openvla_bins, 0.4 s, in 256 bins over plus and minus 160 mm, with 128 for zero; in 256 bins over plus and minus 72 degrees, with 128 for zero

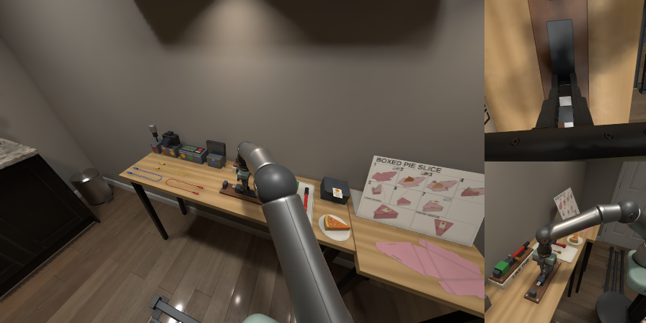R 17 126 852, 0 80 60, -35 56 -75, 15. Camera 688, 0 -80 -60

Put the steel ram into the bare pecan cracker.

116 125 131 128 128 128 17
